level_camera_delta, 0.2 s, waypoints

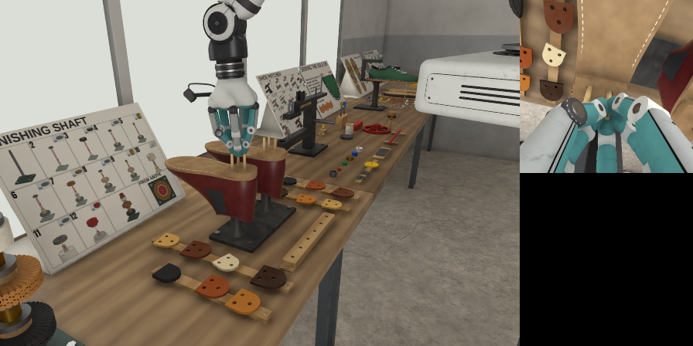R -49 245 761, 7 100 -6, 93 -5 35, 1, tips 0 -8 147, 10 -2 147, 5 9 148, -5 7 150, -8 -2 149. Camera 464, 0 37 93, 100 1 0

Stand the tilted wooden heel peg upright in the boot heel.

R500507500500500500499t500509495i492503496m493490494r508488492l512503493
